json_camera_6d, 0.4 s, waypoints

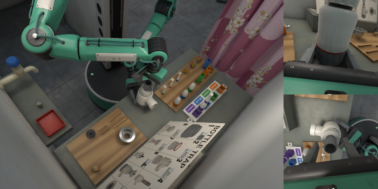R 25 -43 869, -12 50 86, -84 -51 18, 64. L 6 28 1001, 29 89 -36, -95 20 -25, 71. Base. Camera 1696, 11 -49 -86
{"right": {"position": [0.025, -0.043, 0.869], "rotation": [-0.528, 0.697, -0.485, -0.840, -0.511, 0.180], "gripper": 0.064}, "left": {"position": [0.006, 0.028, 1.001], "rotation": [0.150, -0.416, -0.897, -0.946, 0.202, -0.252], "gripper": 0.071}, "base": [0.000, 0.000, 0.000]}

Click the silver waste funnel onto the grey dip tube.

{"right": {"position": [0.006, -0.004, 0.835], "rotation": [-0.433, 0.748, -0.503, -0.892, -0.435, 0.121], "gripper": 0.064}, "left": {"position": [0.006, 0.028, 1.001], "rotation": [0.151, -0.417, -0.896, -0.946, 0.201, -0.253], "gripper": 0.065}, "base": [0.000, 0.000, 0.000]}
